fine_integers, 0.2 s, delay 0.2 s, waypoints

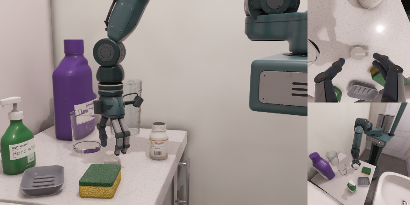R 512 48 53, 0 0 -100, -93 38 0, 60, tips 0 -38 122, 10 37 123, -10 37 123. Camera 34 706 313, 47 -86 -19, -88 -48 0
51176,4785,5280,-17495,26084,28,5987,0,-3751,12200,967,3676,12316,-967,3676,12316

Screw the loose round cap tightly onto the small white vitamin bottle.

51177,4777,2780,-17491,26088,28,4722,0,-3034,12202,967,2975,12316,-967,2975,12316
